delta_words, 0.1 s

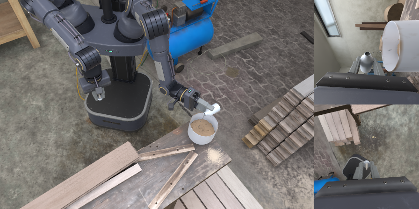R -222 837 598, 0 100 0, -88 0 -47, 20. L 249 860 549, 78 -5 -62, 11 99 6, 36. Camera 1013, 2 83 56, 100 -3 0

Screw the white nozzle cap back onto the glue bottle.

R right 0 close 20 L right 1 down 2 tipnear 2 tipleft 4 close 5
